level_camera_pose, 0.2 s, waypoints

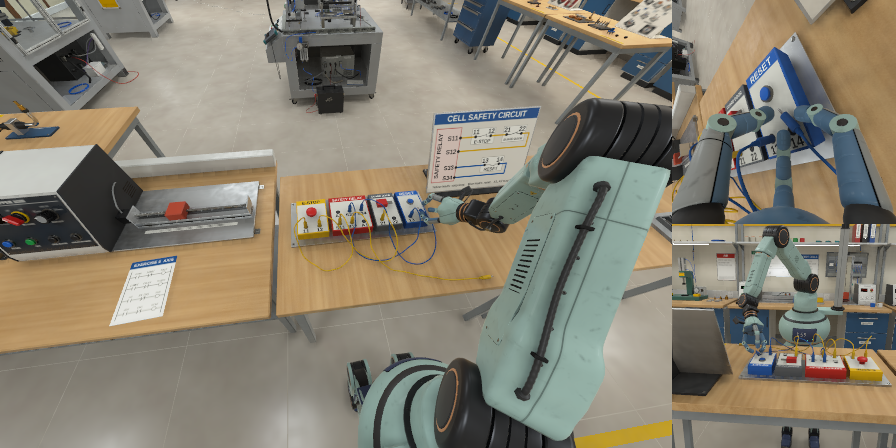R 336 641 530, -37 67 64, 35 74 -58, 27, tips 0 -22 147, 19 11 147, -19 10 147. Base. Camera 716, 0 81 58, 100 0 0
R584660383463567564535574442027t500500500i500500500m500500500 B500500500

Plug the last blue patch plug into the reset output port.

R583661383463567564535574442028t500499500i500500499
